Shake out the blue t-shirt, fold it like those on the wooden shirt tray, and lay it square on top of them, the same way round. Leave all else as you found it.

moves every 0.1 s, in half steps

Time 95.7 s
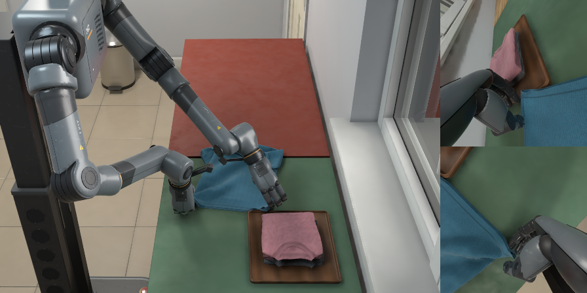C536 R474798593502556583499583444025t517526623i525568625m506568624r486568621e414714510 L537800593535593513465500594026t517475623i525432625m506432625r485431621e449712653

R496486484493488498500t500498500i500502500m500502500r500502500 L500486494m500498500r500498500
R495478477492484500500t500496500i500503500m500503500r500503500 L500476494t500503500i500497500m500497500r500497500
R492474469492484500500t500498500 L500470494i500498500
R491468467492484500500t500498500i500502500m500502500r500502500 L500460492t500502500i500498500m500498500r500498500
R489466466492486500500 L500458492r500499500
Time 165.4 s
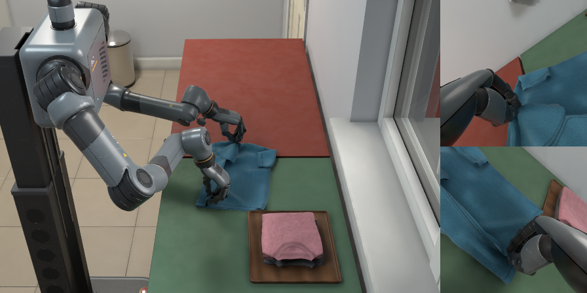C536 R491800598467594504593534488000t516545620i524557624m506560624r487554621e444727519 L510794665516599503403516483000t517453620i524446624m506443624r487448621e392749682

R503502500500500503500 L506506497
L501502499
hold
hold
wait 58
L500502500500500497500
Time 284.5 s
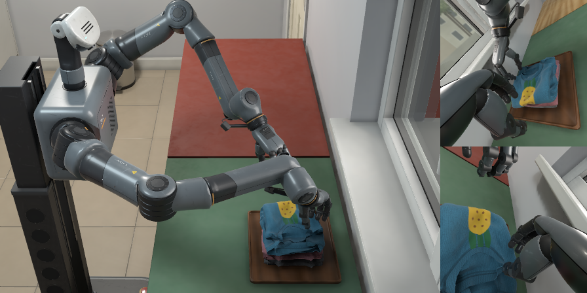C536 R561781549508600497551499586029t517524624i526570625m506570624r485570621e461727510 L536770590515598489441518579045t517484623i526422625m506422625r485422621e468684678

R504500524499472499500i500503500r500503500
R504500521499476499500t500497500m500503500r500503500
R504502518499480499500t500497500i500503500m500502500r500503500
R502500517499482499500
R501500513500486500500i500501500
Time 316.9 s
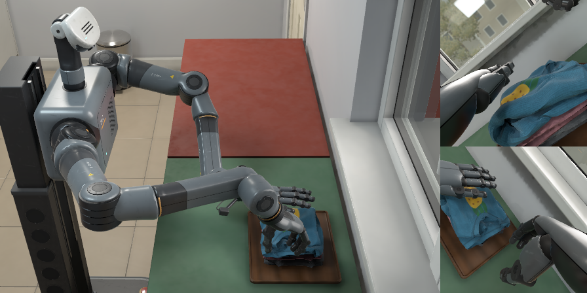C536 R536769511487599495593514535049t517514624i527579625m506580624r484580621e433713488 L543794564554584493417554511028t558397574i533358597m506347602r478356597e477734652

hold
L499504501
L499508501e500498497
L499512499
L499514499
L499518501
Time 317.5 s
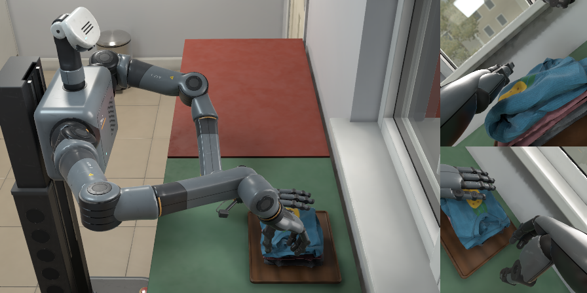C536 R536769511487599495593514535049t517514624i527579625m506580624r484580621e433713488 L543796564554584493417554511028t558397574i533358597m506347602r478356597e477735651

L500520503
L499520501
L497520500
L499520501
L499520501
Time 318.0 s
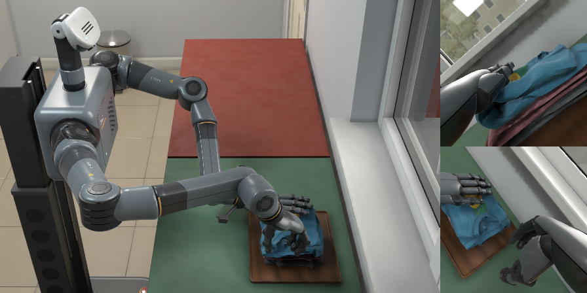C536 R536769511487599495593514535049t517514624i527579625m506580624r484580621e433713488 L543802564554584493417554511028t558397574i533358597m506347602r478356597e476738650

L499518501
L500514500
L500512500e497502497
L497510500e499500496
L499506501e500500497
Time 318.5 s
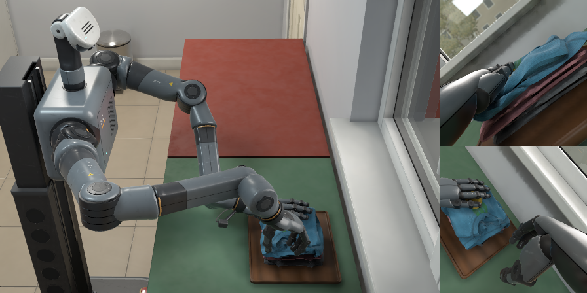C536 R536769511487599495593514535049t517514624i527579625m506580624r484580621e433713488 L543806564554584493417554511028t558397574i533358597m506347602r478356597e475740649

L500502500
hold
Lt500499499
hold
hold
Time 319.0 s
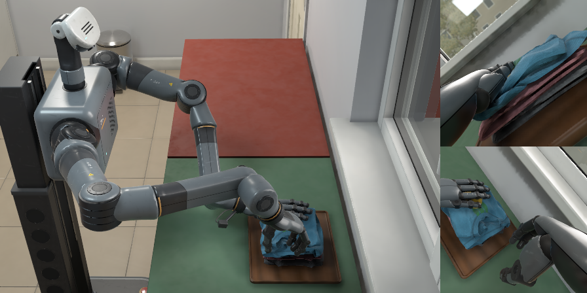C536 R536769511487599495593514535049t517514624i527579625m506580624r484580621e433713488 L543806564554584493417554511027t559397573i533358597m506347602r478356597e475740649

L500502500
L499504501t500500501
L499506501500500503500
L499506501t501501501
L499506501500500503500t498500500
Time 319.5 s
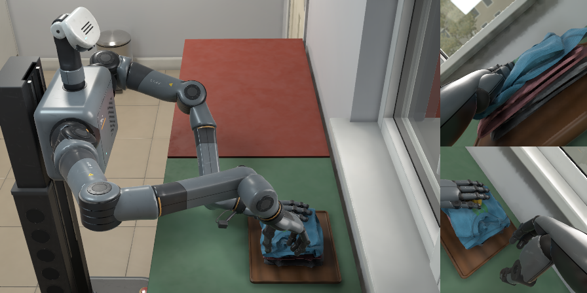C536 R536769511487599495593514535049t517514624i527579625m506580624r484580621e433713488 L542807564553585493416553511028t559397574i533358597m506347602r478356597e475741649

Lt499500500
L500502500
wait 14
Lt500500499
hold
hold
L500496500t499500500
L500492500t498499500
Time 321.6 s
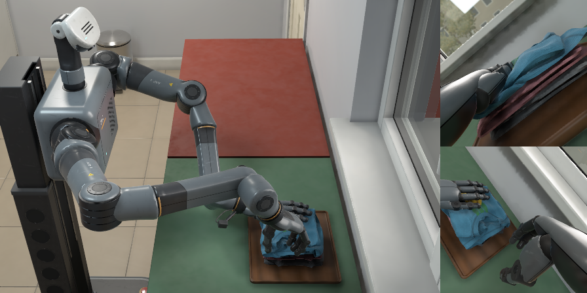C536 R536769511487599495593514535049t517514624i527579625m506580624r484580621e433713488 L542807564552585493415552511027t557397573i533358597m506347602r478356597e475741649

L501486499
L501482499t497499500
L501480501t500500501
L501478501500500497500t502500501
L503476500
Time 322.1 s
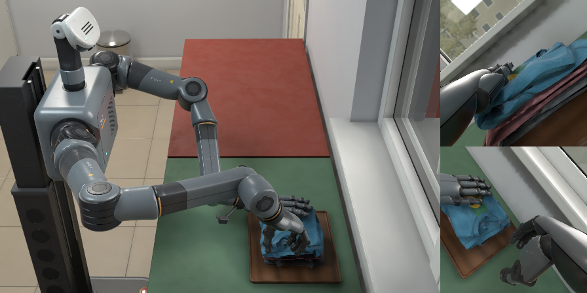C536 R536769511487599495593514535049t517514624i527579625m506580624r484580621e433713488 L543802564553585493416553511027t557396574i533358597m506347602r478356597e476739651

L501476499t502501500e504482502
L501476499t498499500
L501476499t495498500
L501478501500500497500
L501482501t498499500
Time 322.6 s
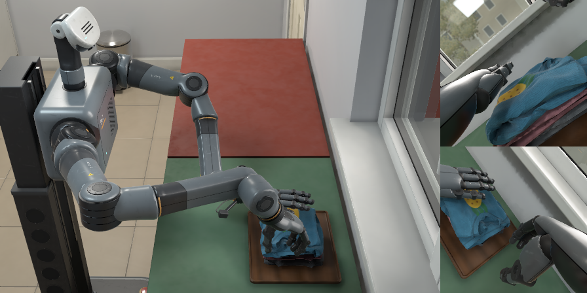C536 R536769511487599495593514535049t517514624i527579625m506580624r484580621e433713488 L543796564554584493417554511026t556396574i533358597m506347602r478356597e477735652

L501486501t501501500
L501488499
Lt498500500
Lt500499500
Lt499500500
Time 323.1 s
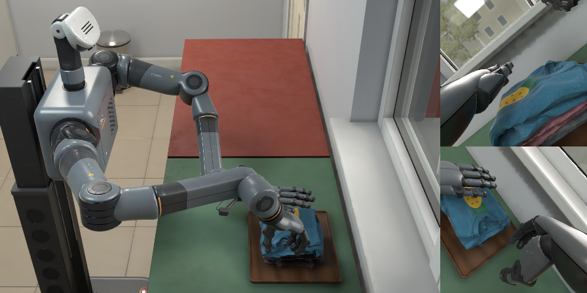C536 R536769511487599495593514535049t517514624i527579625m506580624r484580621e433713488 L543794564554584493417554511027t557396574i533358597m506347602r478356597e477734652

Lt501500500
Rt500499500i500501500m500501500r500501500 Lt501500500
R497498497 L499500493500502500500
R496496493t500497500i500503500m500502500r500503500 L496498484
R493496490i500502500r500502500 L496498479500504500500t501500500
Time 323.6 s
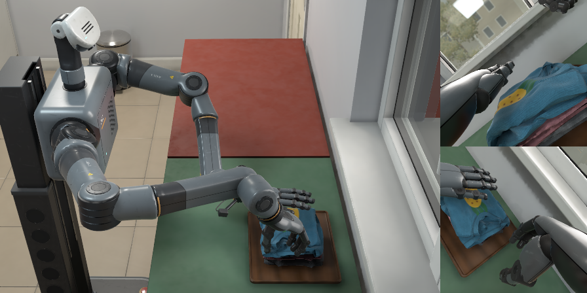C536 R535768511487599495593514535052t517512624i527581625m506581624r484581621e432713487 L543794561554584492417554512028t559397574i533358597m506347602r478356597e477734651

R492496488t500497500i500502500m500502500r500502500 L498500474500504500500e496496482
R490494487i500502500m500502500r500502500 L498500472500506500500t499500500
R492494486t500498500i500503500m500503500r500503500 L497500467500506500500t497499500
R490494484500502500500t500497500i500503500m500503500r500503500 L497500467500506500500
R490492484 L495500466499508501500t496498500
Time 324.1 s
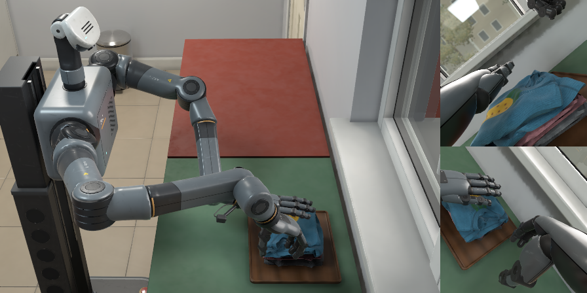C536 R533767507487599495593514534059t517509624i527585625m506585624r484585621e429712486 L542794553553584490417554517027t557396574i533358597m506347602r478356597e475735645

R490492484t500496500i500503500m500503500r500503500 L497500467499508501500t500500501
R489492486 L497500467500508500500t501500500
R490494487t500495500i500505500m500504500r500505500 L498500472500508500500
R490494487t500498500i500503500r500503500 L496502476500508500500t501500500e496496484
R492494486t500495500i500505500m500505500r500505500 L498502483500508500500t501501500
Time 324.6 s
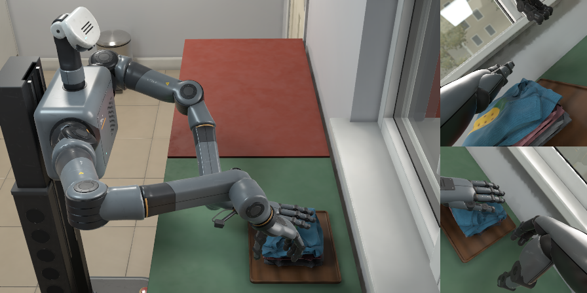C536 R530765503487599495593514534068t517504624i527589625m506589624r484590621e426710486 L541794545552585486419553523028t559397574i533358597m506347602r478356597e474736640

R492496488t500497500i500502500m500503500r500502500 L499502487500508500500
R493496490t500494500i500505500m500505500r500505500 L500504494499506501500t499500500
R493496493t500497500i500503500m500503500r500503500 L500508497t498499500
R495496491t500495500i501506500m500506500r499506500 L501510499500500500500
R495496491i500503500m500503500r500503500 L499514499
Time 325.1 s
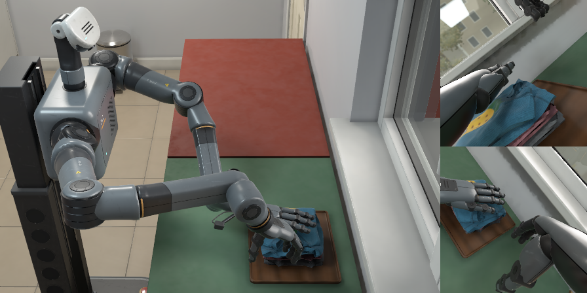C536 R528764500487599495593514534082t516497624i528596625m506596624r483596621e424710485 L541796543551585484419553525028t559397574i533358597m506347602r478356597e473736639

R495498491t500495500i500505500m500505500r500505500 L499516499
R494498494i500502500 L497518497t499500500
R496498496t501496499i500502500m500505500r500505500 L500518497
R496498496i500503500 L500520500
R497498497t501496499i500505499m500504500r500504500 L500520500
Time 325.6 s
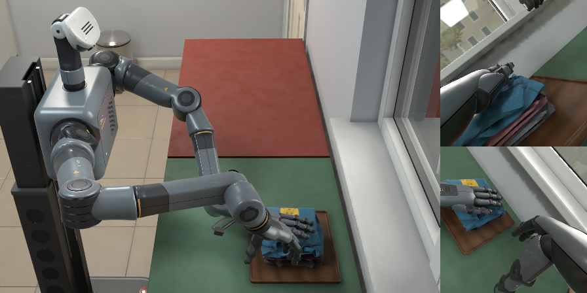C536 R527764498487599495593514534093t517492623i529602625m506602624r482602621e423709485 L541802543551585484419553525028t558397574i533358597m506347602r478356597e472740637

R497498497t500498500i500502500m500501500r500501500 L500520500
Rt500497499i500503499m500504500r500503500 L500518500
R499498499t499500500i500500501m500501500r500501500 L500516500
Rt500497499i500502499m500504500r500503500 L499514499e492518500
Rm500502500r500502500 L500510500e493520501
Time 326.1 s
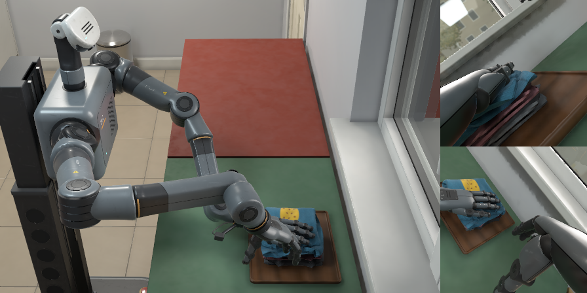C536 R527763498487599495593514534096t517488622i529604624m506606624r482606621e423709485 L541806543551585484419553525028t558397574i533358597m506347602r478356597e470744636

L499506501
hold
hold
hold
hold
hold
hold
hold
hold
hold
hold
hold
hold
hold
hold
hold
L500500500
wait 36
L500502500
L500504500
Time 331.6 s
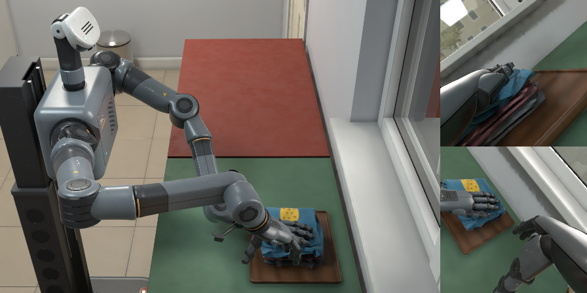C536 R527764498487599495593514534096t517487622i529606623m506607624r482607621e423709485 L541807543551585484419553525028t558397574i533358597m506347602r478356597e469746636

L500506500501500501500
hold
L499504501
L499502501
hold
hold
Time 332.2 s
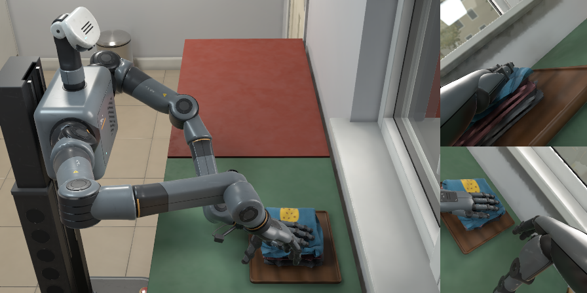C536 R527764498487599495593514534096t517487622i529606623m506607624r482607621e423709485 L541808543550585485419552526028t558397574i533358597m506347602r478356597e469746636

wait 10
Lt499499500
Lt498499500
Lt497499499
hold
hold
hold
